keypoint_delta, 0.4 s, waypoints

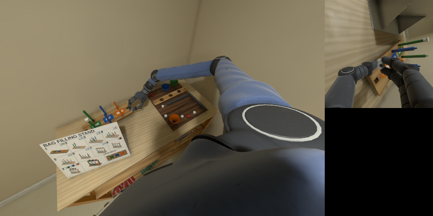R -263 758 563, -63 65 -43, -71 -70 -3, 7, tips 0 -14 176, 15 16 178, -15 15 178. Base. Head -31 53. Camera 867, 0 80 60, 100 0 0

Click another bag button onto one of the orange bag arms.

R557548482463432469475450492t500516493i500486494m500485494 B500500500
